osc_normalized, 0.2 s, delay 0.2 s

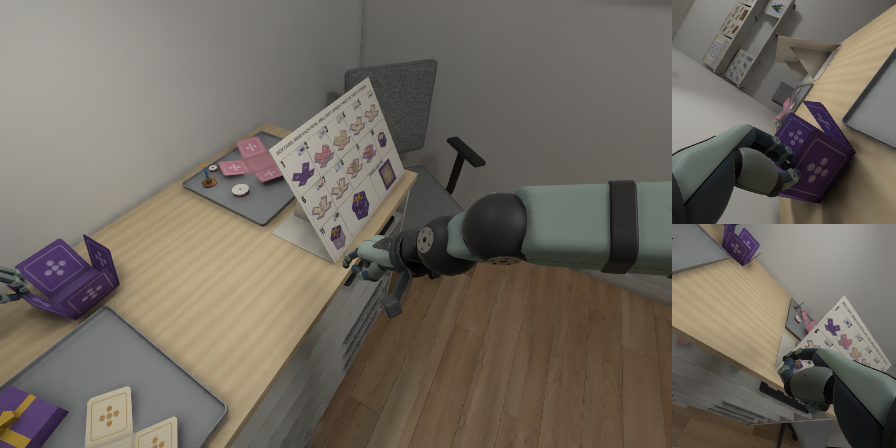R 447 -10 153, 0 0 -100, 70 71 0, 0, tips 28 66 79, 25 92 102, 5 34 54, -8 31 49. L 384 644 89, 36 -12 -93, -81 45 -37, 2, tips 12 -30 104, 19 -45 104, 5 -43 105, -8 -36 47. Base. Camera 134 13 610, 69 8 -72, 12 -99 0

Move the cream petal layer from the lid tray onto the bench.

[0.000, 0.000, 0.000, 0.000, 0.000, 0.000, 1.00, 0.000, 0.000, 0.000, 0.000, 0.000, 0.000, 0.000, 0.000, 0.000, 0.000, 0.000, 0.000, -0.017, -0.012, 0.043, 0.011, 0.004, -0.014, 0.33, 0.000, 0.011, 0.000, 0.006, -0.012, 0.000, 0.000, -0.006, 0.000, 0.000, 0.001, 0.008, 0.000, 0.000, 0.000]
